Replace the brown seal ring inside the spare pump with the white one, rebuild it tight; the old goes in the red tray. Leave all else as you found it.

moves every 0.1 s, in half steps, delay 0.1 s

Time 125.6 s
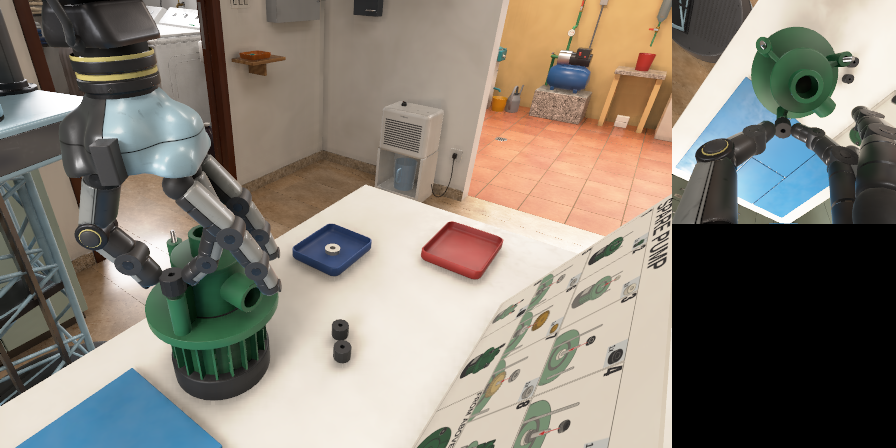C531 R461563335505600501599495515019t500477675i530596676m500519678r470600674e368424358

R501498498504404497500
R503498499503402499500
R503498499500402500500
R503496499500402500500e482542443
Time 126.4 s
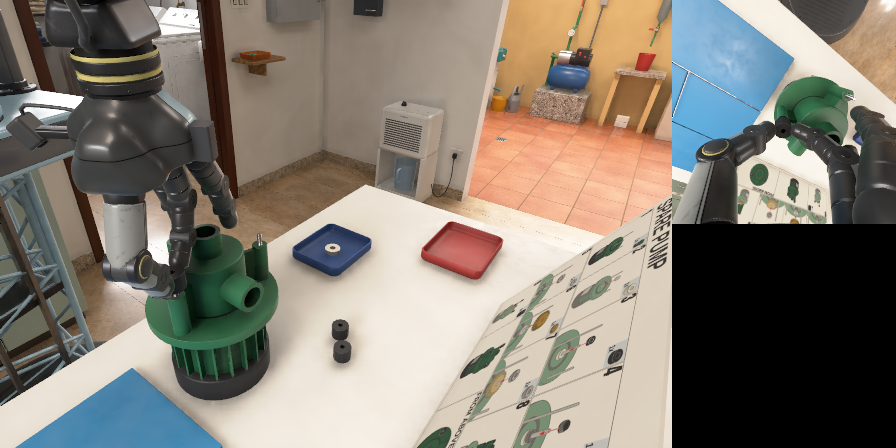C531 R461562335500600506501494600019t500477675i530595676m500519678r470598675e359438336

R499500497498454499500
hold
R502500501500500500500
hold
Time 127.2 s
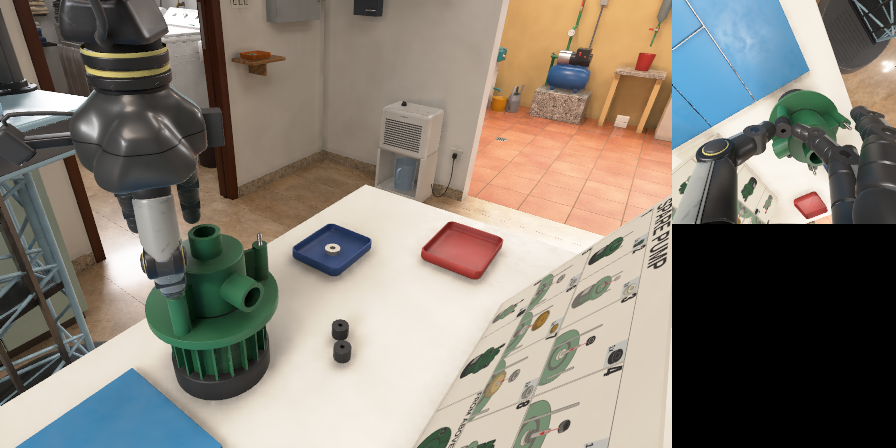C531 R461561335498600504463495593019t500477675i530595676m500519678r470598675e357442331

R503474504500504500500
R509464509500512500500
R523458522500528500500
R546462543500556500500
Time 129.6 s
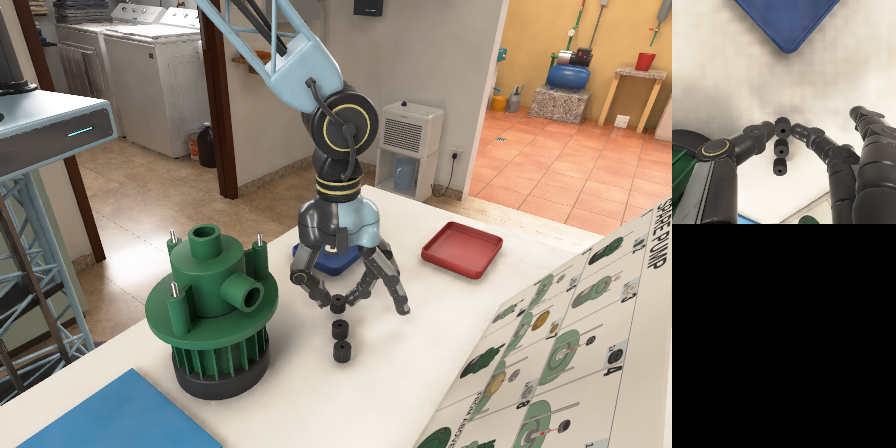C531 R505605375504600501600496507019t500477675i530594676m500519677r470595677e422453362

hold
hold
Rt500511496m500481492
Rt500505498m500491497
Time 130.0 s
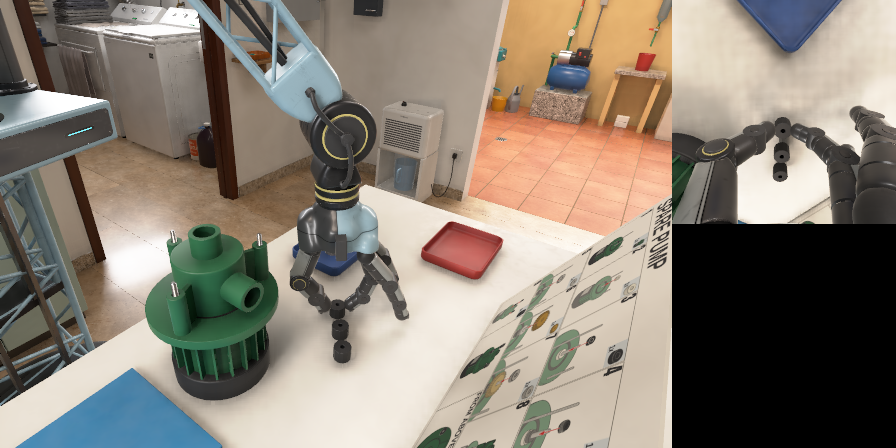C531 R505607375505600500600495508019t500477675i530594676m500519677r470595677e423454362

Rt500499500m500500501
R500500500500498500500m500501500
hold
R500500500t500499500m500500499
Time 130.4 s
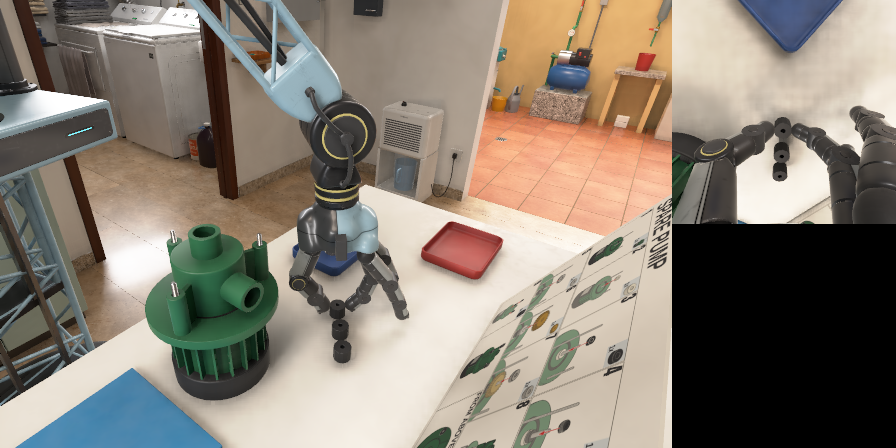C531 R505607375505600500600495508023t500475675i530594676m500521678r470595677e423454362

R500490500t500498500i500502499m500502500r500502499
R500476500500502500500t500494500i500507497m500507500r500507496
R498452499t500490500i500518490m500511500r500517491
R498428499t500488500i500520489m500512500r500520488
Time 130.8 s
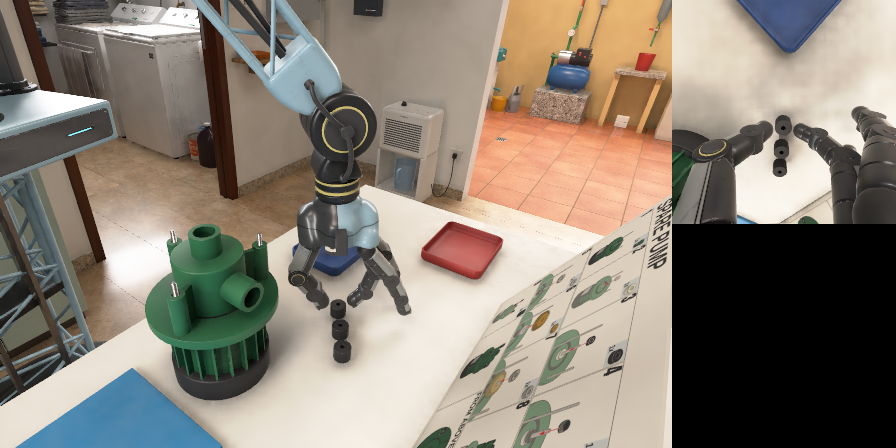C531 R505603375505600500600495508030t500472676i530598674m500525678r470598675e422453362

R496402498t500488500i500519487m500512500r500516489e452452504
R493382497t500488500i500514490m500511500r500511491e442444506
R486372491t500488500i500509493m500512500r500510492e433440511
R481368489t500487500i500505496m500512500e430440514
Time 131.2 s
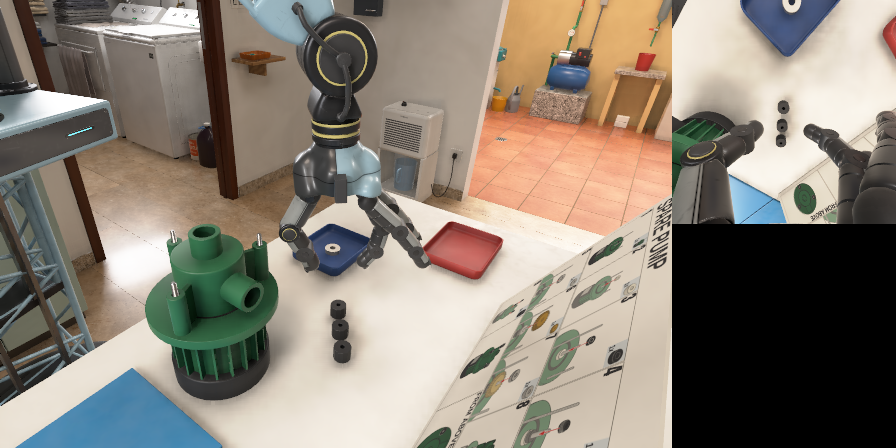C531 R504582374505600500600495508057t500458676i530621660m500539678r470618662e412443364

R473370483501500503500t500487500m500512500r500505496
R461374475t500487500i500501499m500512500
R444384465t500489500m500511500
R430398456501498503500t500493500m500507500
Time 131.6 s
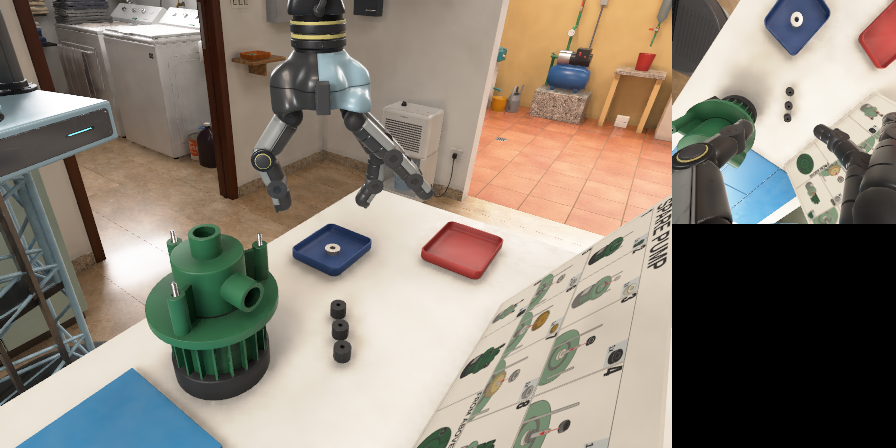C531 R497556370505600500600495508086t500444676i530624658m500553678r470625657e396429368

R414428447
R403462439500498504500t500499500e418464510
R401500438502498505500
R406528441
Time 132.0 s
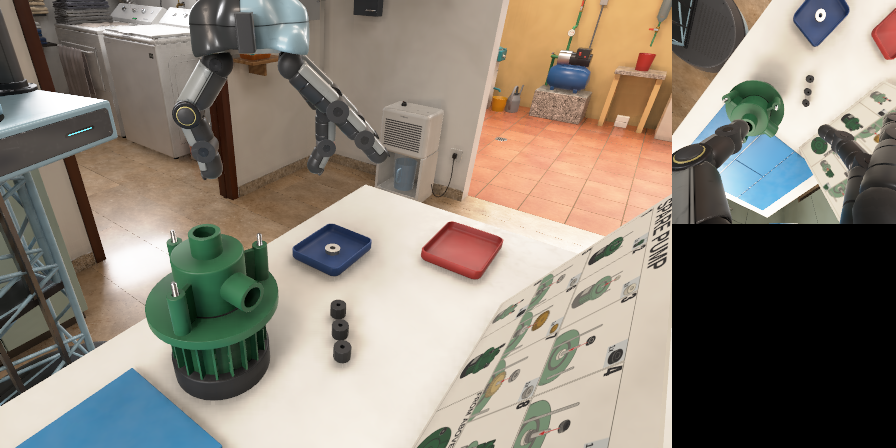C531 R479543359504600500599496510095t500440676i530624657m500558678r470625657e377419372

R428548455501498503500
R454548472
R477538487
R492524494
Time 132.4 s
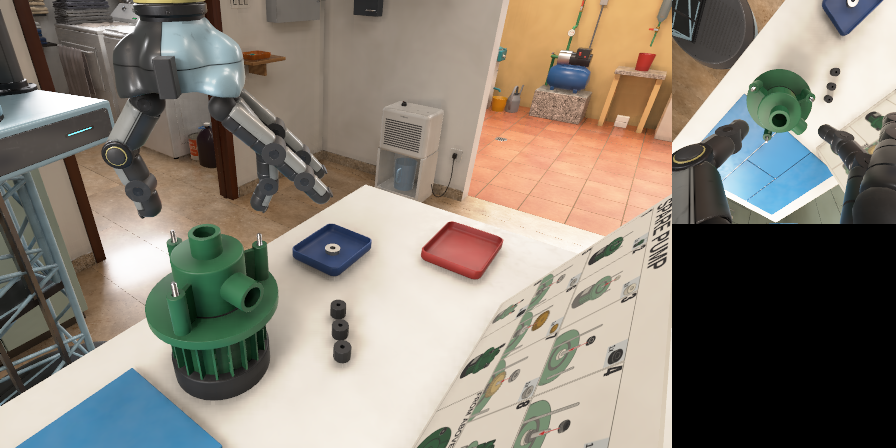C531 R466552351503600501599497511095t500440676i530624657m500558678r470625657e370417371

R497510496
hold
hold
R501498503
hold
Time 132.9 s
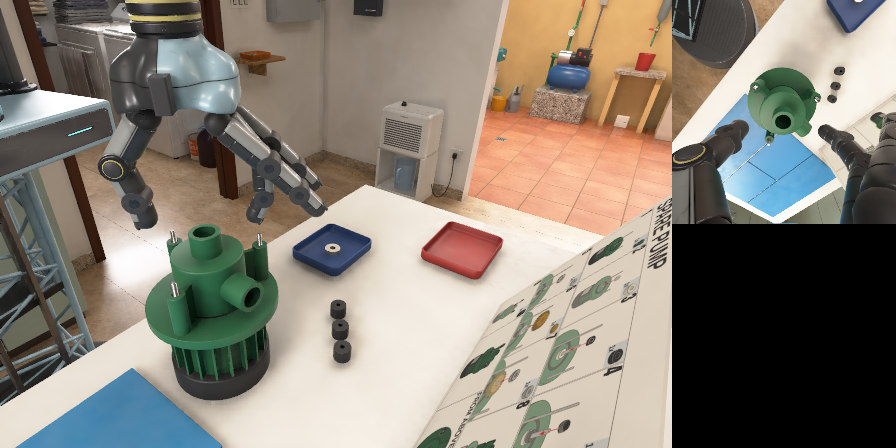C531 R465554350503600501599497511095t500440676i530624657m500558678r470625657e371418370

hold
hold
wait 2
R502512501
R504526502499500502500
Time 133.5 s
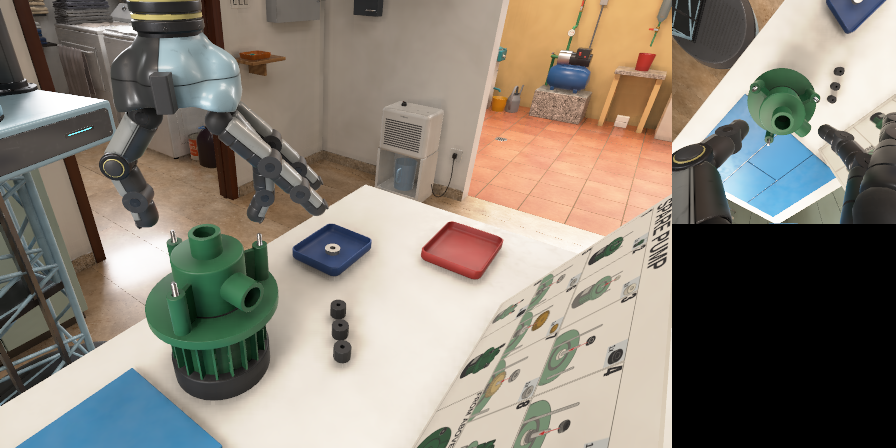C531 R466554351503600500599497511095t500440676i530624657m500558678r470625657e371418370

R504544502
R502554501
R498554499
R497548501
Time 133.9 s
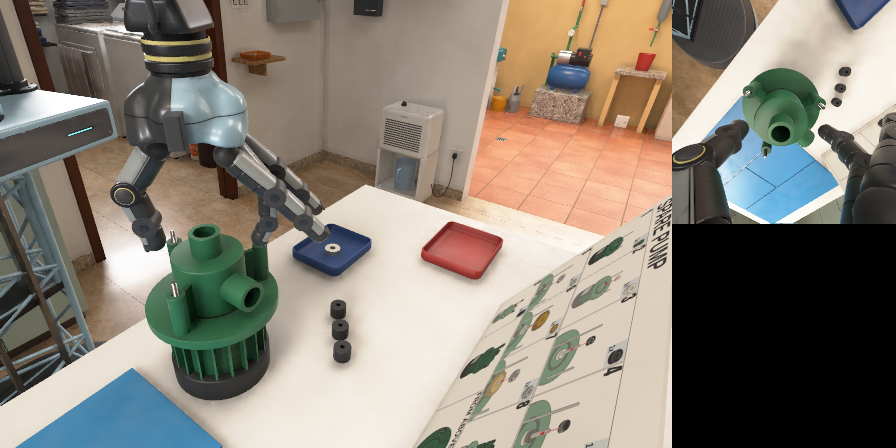C531 R466563351502600500599498511095t500440676i530624657m500558678r470625657e375421366

R499534502
R501522503
R500510500
hold
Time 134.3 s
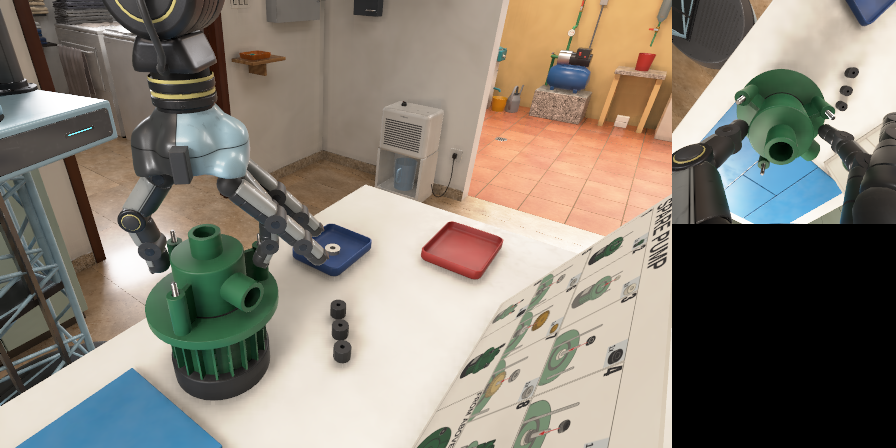C531 R466570351502600500599498511095t500440676i530624657m500558678r470625657e379424363

hold
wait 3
R501500498
hold
hold
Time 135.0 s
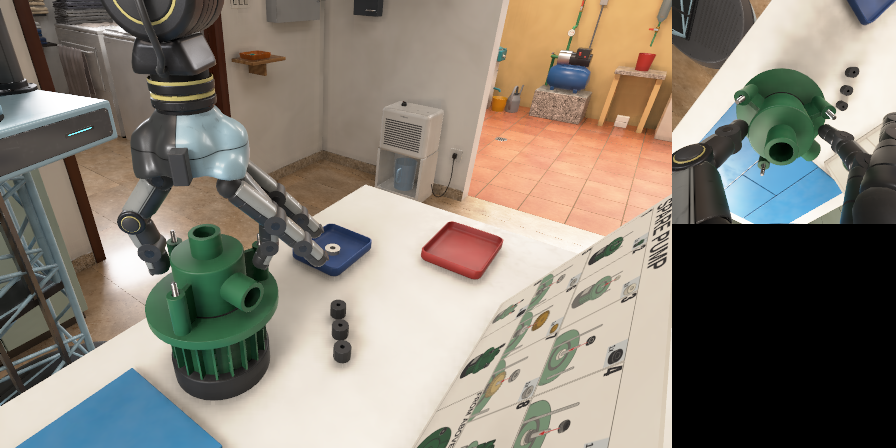C531 R466570351502600500599498511095t500440676i530624657m500558678r470625657e379424363

R498500499
hold
Rt500502500m500498500
Rt500505500m500495500
hold
Rm500495500
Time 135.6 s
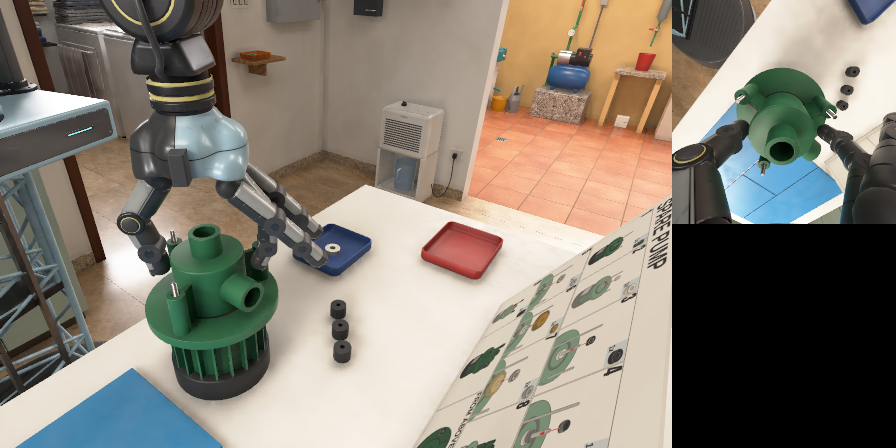C531 R466570351502600500599498511090t500442676i530624657m500555678r470625657e379424363

Rm500495500
Rt500497500m500495500
Rm500495500
Rm500495500
Rm500495500
Rt500503500m500497500
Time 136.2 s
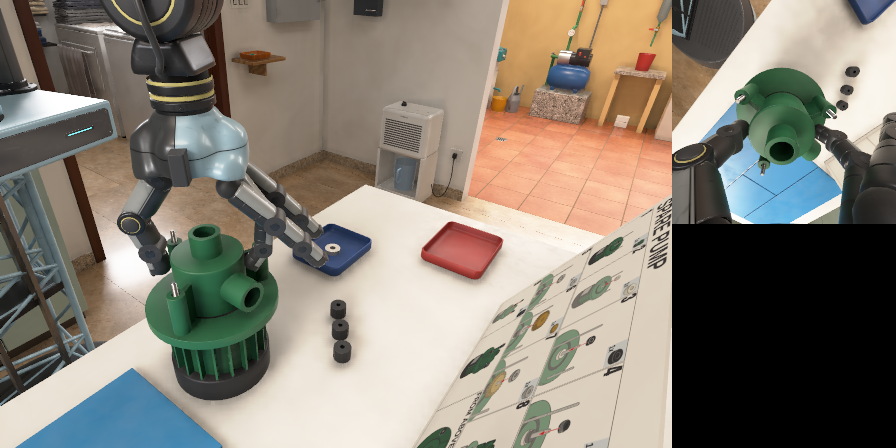C531 R466570351502600500599498511084t500441676i530624657m500548678r470625657e379424363

Rt500512500i500496503m500484498r500496504
Rt500522498i500493506m500469493r500493506
Rt500529496i500493506m500458488r500493506
Ri500492506r500492506
R500496500t500530495i500492506m500456487r500492506
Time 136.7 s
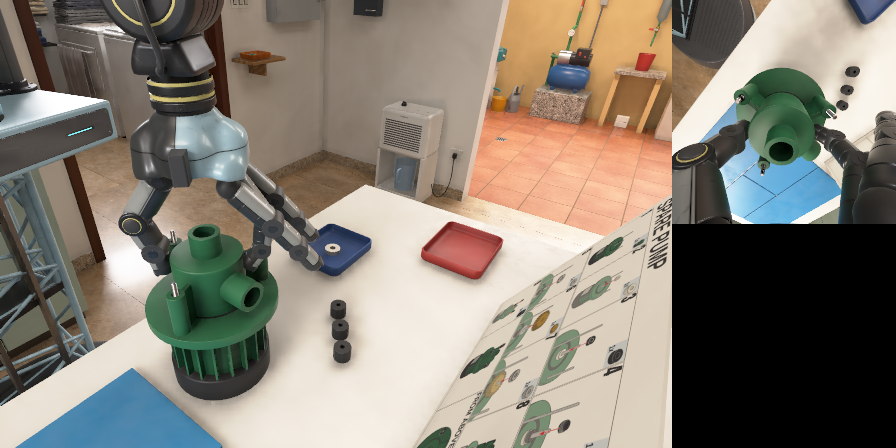C531 R466570351502600500599498510077t500445676i530618663m500545678r470618662e379424363

R500484500i500492506r500492506
R500468500i500492505r500492505e481490507
R499456502i500492505r500492505
R499452502i500493504r500493504
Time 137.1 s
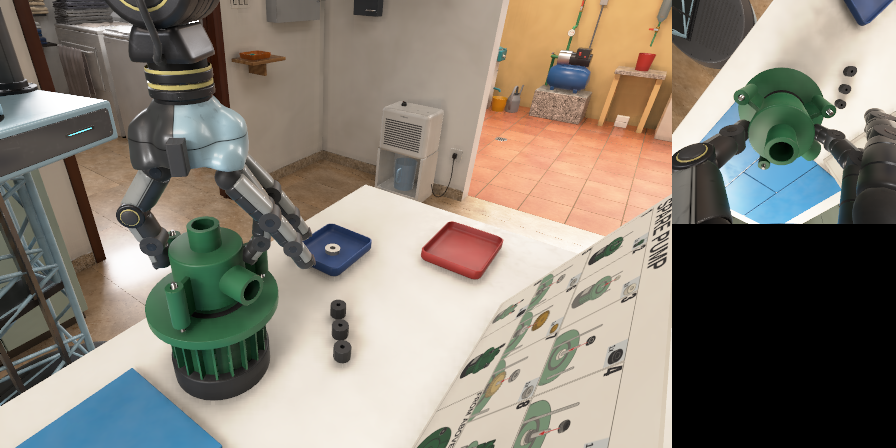C531 R466566351502600500599498510077t500446676i530608670m500545678r470608670e377423364

R500454500i500493504r500492504
R500454500
R500456500i500495502r500494503
R500458500i500496502r500494503
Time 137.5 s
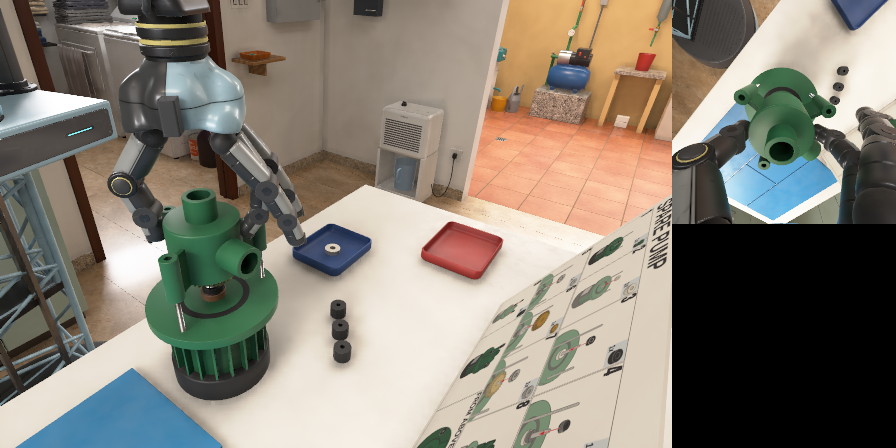C531 R466557351502600500599498511077t500446676i530600674m500545678r470600674e373420368

R503454504
R507454510i500496501
R521460530
R537472553
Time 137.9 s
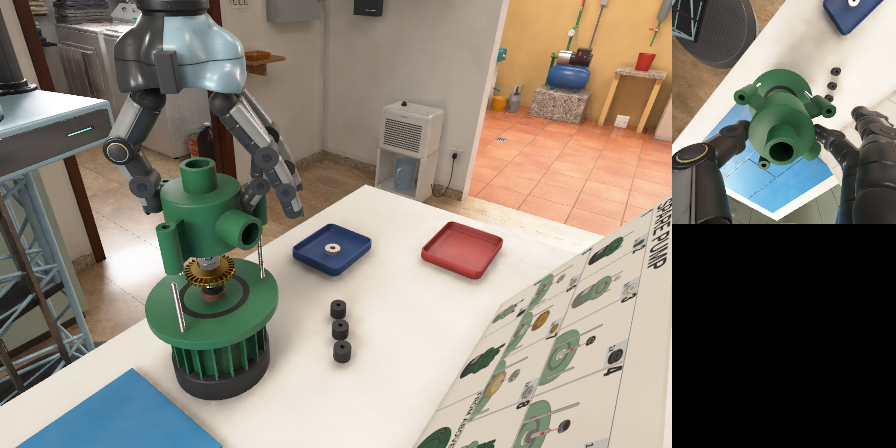C531 R467549352502600500599498511077t500446676i530595676m500545678r470595676e370417372

R553482575e530506507
R563492587
R565500592
R567506593
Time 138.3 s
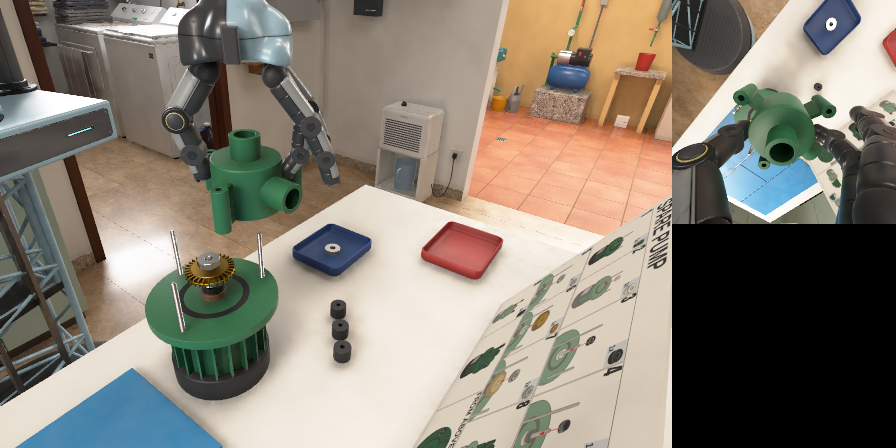C531 R478546368502600500599498511077t500446676i530594676m500545678r470595676e376418374

R566510595
R565514592
R566518590501500498500
R566520590e568530510
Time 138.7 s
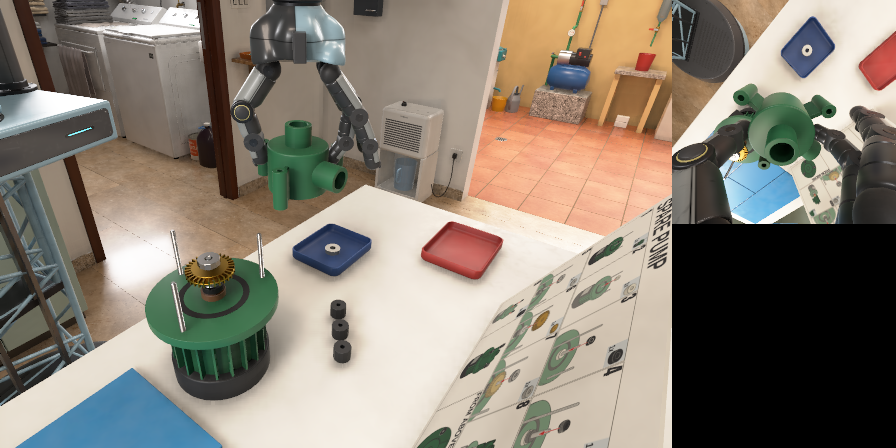C531 R492549387501600500599499510077t500446676i530594676m500545678r470595676e389422377

R563524591e569534512
R562526589e570534520
R562528589e572536525
R562532589e573540528
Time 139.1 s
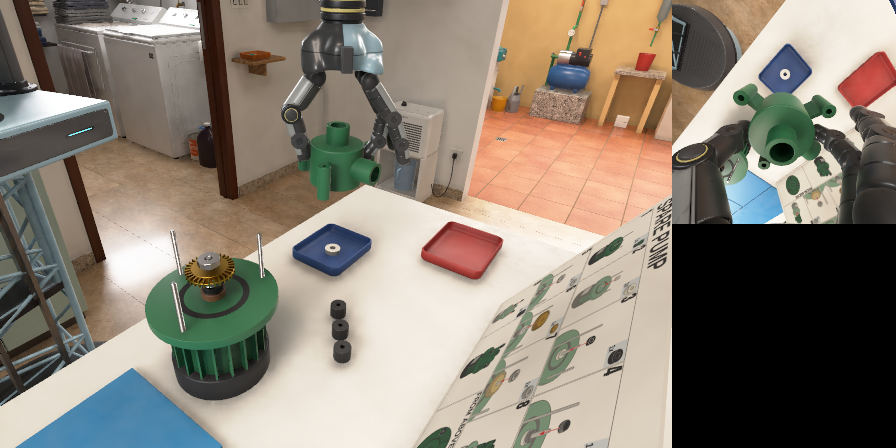C531 R506555406502600500599498510077t500446676i530594676m500545678r470595676e404429380

R561538586e573544532
R560542585e572546536
R558546584e571550537
R557552582e570554539
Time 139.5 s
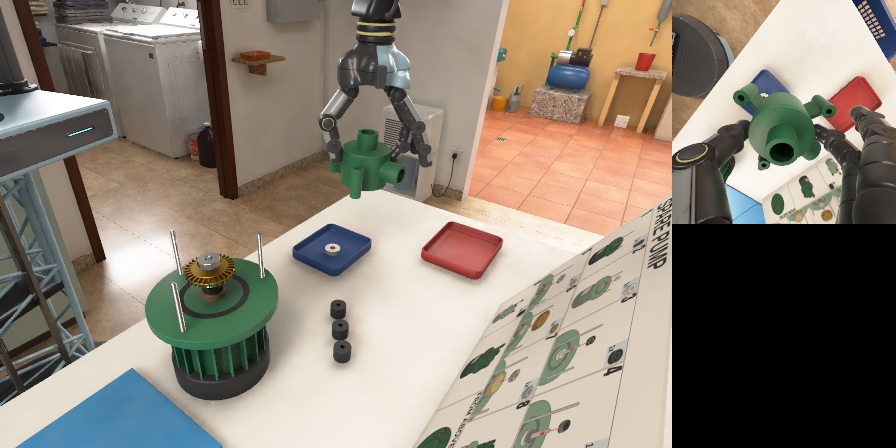C531 R518564424501600500599499510077t500446676i530594676m500545678r470595676e420439386

R555558576e569558541
R551566570e565560541
R544578562e562564538
R535586552e557564533
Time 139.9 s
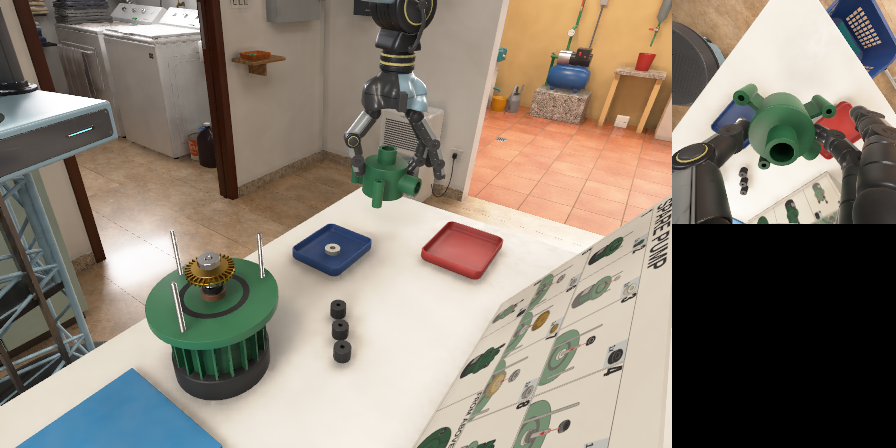C531 R530578440501600500599499510077t500446676i530594676m500545678r470595676e436451395

R523586531e546556524
R510578516e533544515
R503558504e520530505
R500538500
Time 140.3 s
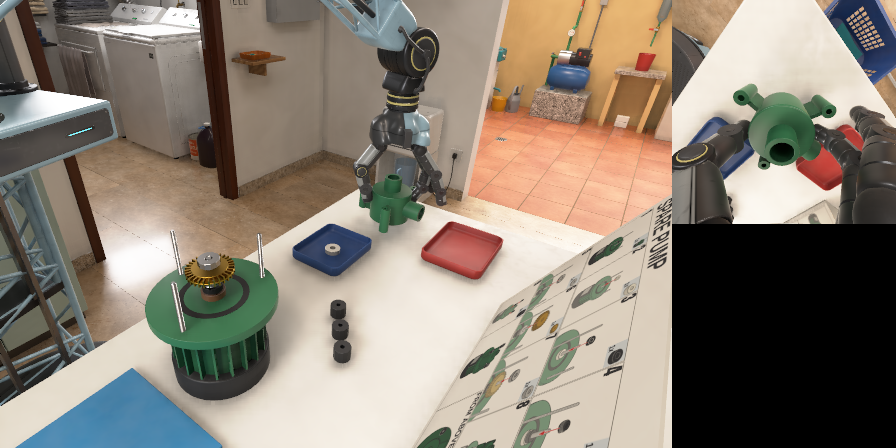C531 R534596447501600500599499510077t500446676i530594676m500545678r470595676e446464400

R499520497
R497512496
hold
hold
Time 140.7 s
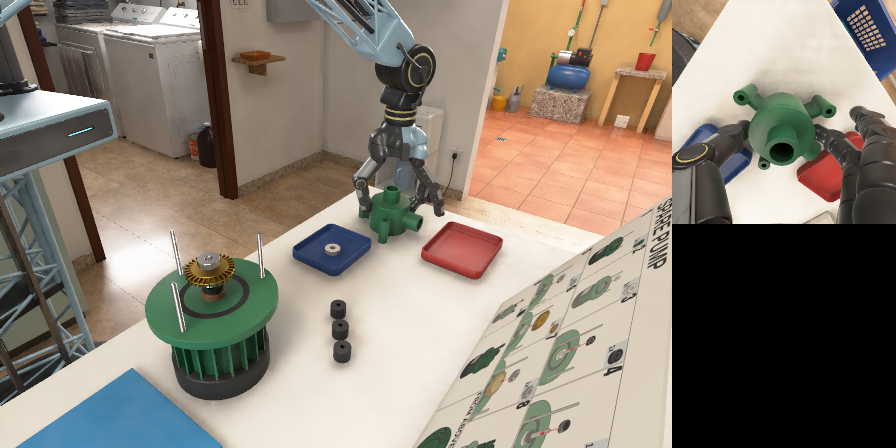C531 R534601447502600501599498510077t500446676i530594676m500545678r470595676e448467400

hold
R501500498t500522497m500466492
Rt500508500m500488499
Rt500499500m500500501
Rm500501500
R499500497m500501500
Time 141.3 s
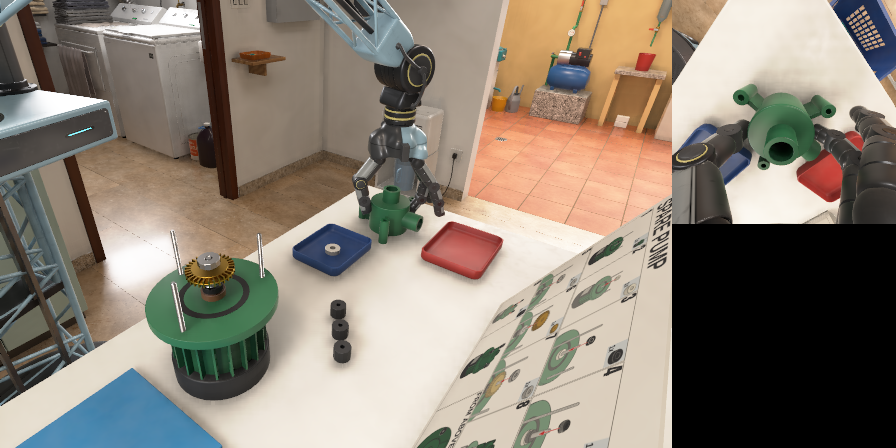C531 R534601446503600501599497510079t500444676i530594676m500546678r470595676e448467400

R498498499500498500500t500500501
R500486500500500500500t500497501i500504498m500503500r500504498
R500472500t500496501
R500456500t500497500
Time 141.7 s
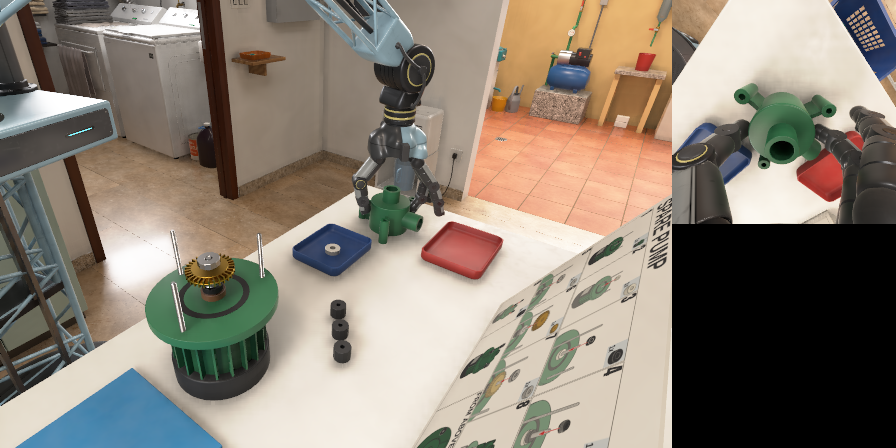C531 R534600446503600501599497511083t500442677i530595676m500548678r470595676e447466400

R499446502t500496500i500510495m500503500r500510495
R499442502t500495499i500517490m500506500r500516490
R500444500t500495499i500516491m500508500r500516490
R500464500i500513492r500516489
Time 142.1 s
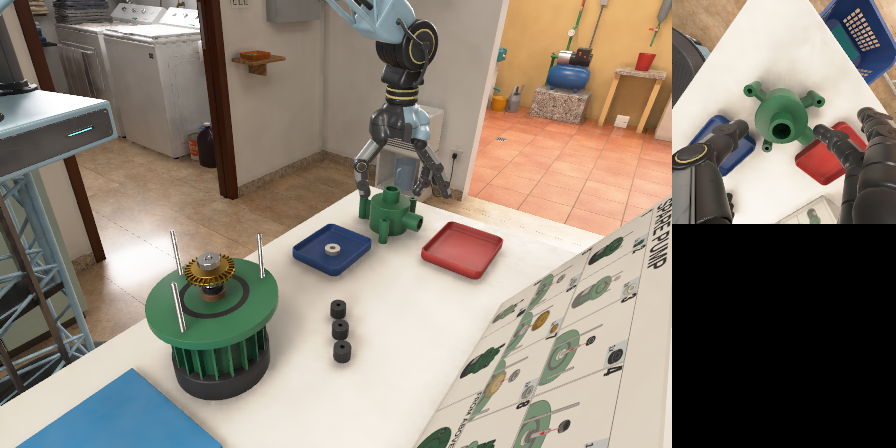C531 R534589446503600501599497510091t500438677i530605670m500552678r470606671e444461400

Ri500510493r500512491
Rt500501500i500509493r500508493
Rt500502500
R498496499500502500500t500504500i500504496m500499500r500503497
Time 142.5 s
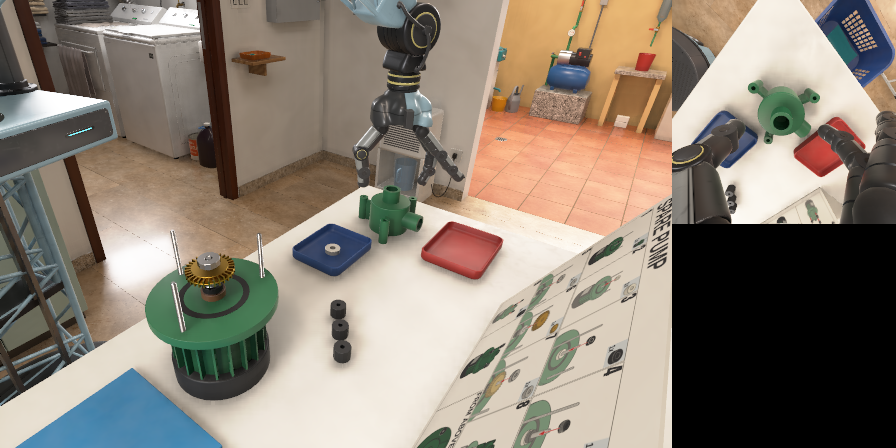C531 R534585446503600501599497510100t500435676i530621660m500558678r470621660e442459400

R494476493500508500500t500507500m500495500e490488493
R488454483500516500500t500510500i500501499m500492500e476470489
R470438460500534500500t500511500m500489500e458448487
R456432438499556502500t500509500m500489500e442430488
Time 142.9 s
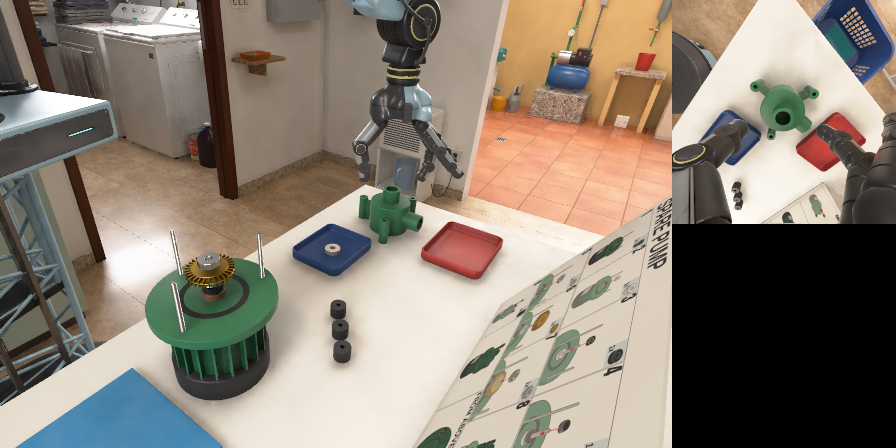C531 R533581445503600500600497505090t500441676i530624657m500554678r470620661e440456399

R442438420499572502500t500507500m500488500e431424488
R436444411499582502500t500506500m500488500
R430454404501588503500t500508500m500488500
R428458403501590503500t500510500m500488500
